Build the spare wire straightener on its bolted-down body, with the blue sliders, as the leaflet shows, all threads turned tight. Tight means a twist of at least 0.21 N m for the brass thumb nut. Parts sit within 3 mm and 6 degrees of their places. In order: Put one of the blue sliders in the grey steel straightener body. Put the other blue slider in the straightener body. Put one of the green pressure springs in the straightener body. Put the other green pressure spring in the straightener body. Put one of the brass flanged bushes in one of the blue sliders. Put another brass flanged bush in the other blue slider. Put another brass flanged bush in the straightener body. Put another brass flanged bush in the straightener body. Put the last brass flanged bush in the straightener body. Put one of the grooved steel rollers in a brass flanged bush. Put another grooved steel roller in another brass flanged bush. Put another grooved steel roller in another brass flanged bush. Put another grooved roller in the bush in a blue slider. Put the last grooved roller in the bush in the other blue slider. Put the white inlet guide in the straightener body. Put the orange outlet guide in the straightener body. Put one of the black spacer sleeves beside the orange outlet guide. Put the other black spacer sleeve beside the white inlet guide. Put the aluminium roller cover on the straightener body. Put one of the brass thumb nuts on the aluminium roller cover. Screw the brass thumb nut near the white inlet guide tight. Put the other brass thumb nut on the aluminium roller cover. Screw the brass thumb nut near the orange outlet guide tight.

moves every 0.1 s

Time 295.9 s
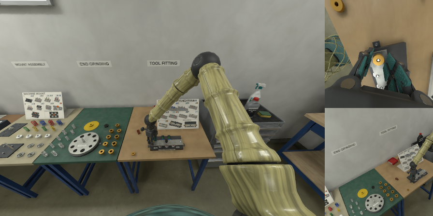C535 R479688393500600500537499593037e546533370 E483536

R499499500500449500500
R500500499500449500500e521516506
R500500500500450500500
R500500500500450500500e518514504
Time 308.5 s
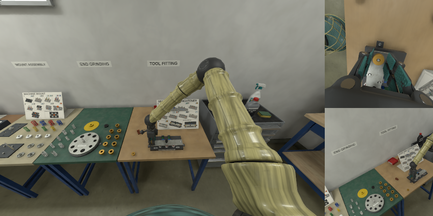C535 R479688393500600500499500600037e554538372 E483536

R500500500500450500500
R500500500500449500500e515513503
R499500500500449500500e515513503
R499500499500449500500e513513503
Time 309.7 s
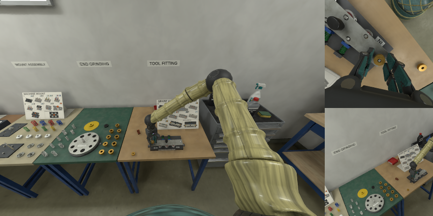C535 R479688393500600500414500450029e568551375 E483536

R500500500500520500500e498498500
R501500501500538500500
R500500501500548500500e493493499
R500500500500551500495
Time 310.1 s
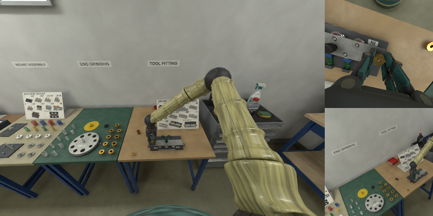C535 R479688393500600500400500506027e566549375 E483536

R500500500500552500500e492492499
R500500500500552500500
R500500500500551500500e489490498
R500500500500551500500e489491498
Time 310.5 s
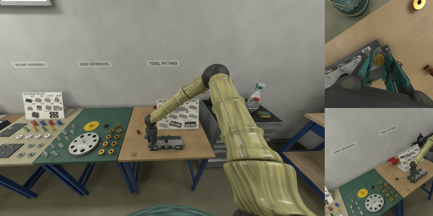C535 R479689393500600500427500568027e562545374 E483536

R500500500500551500500
R500500500500551499500e485488497
R500500500500551499500
R500500500500551499500e483486496
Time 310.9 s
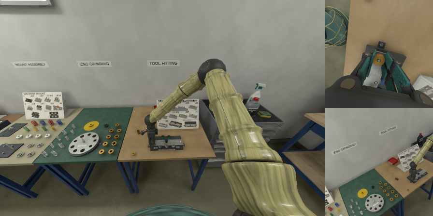C535 R479688393500600500506500600027e556540373 E483536

R500500500500551500500
R500500500500551500500e480486495
R500500500500551499500
R500500500500551499500e475485493
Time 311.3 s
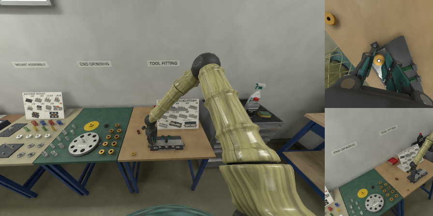C535 R479689393500600500574500567027e547534371 E483536

R500500500500551499500
R500500500501551500500e472485491
R500500500501550499500
R500500500500550499500
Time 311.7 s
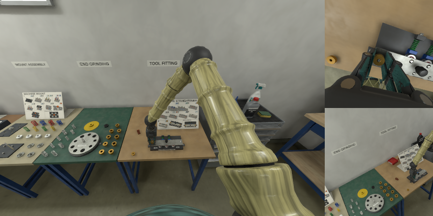C535 R479688393500600500600500496027e535527367 E483536

R500500500500551499500
R500500500500551499500e468489488
R500500500500551499500
R500500500500550499500
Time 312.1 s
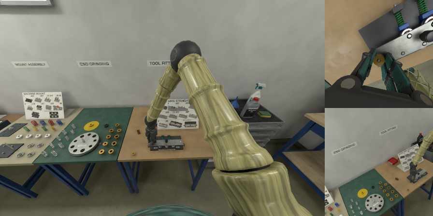C535 R479688393500600500568500426027e522523362 E483536

R500500500500549499500e471494489
R500500500500542499500
R500500500500532499500
R500500500500518499500
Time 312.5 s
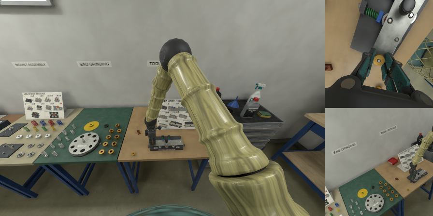C535 R479689393500600500517500401027e512521358 E483536

hold
hold
R500500500500487500510e509501504
R500500500500472500500
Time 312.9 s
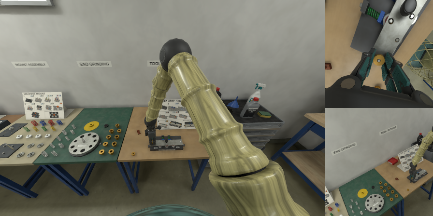C535 R479689393501600500528500404034e512521358 E483536

R500500500500461500500
R500500500500453500500e526506511
R500500499500449500500
R500500500500449500500
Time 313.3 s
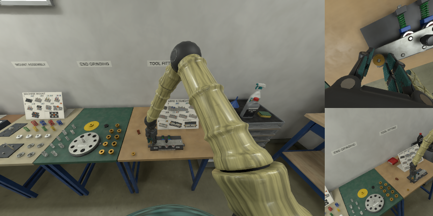C535 R479689393501600500585500447037e522523362 E483536

R500500500500450500500e532511512
R499500500500450500500
R500500500500450500500
R500500500500450500500e532515511
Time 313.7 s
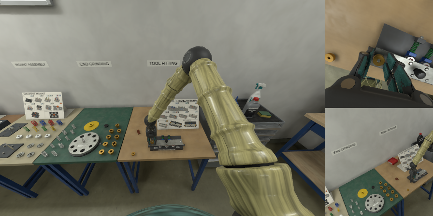C535 R479689393501600501598499521037e535528367 E483536

R500500500500449500500
R501500500499449500500
R500500500499450500500e526516508
R499499500500450500500e524516507
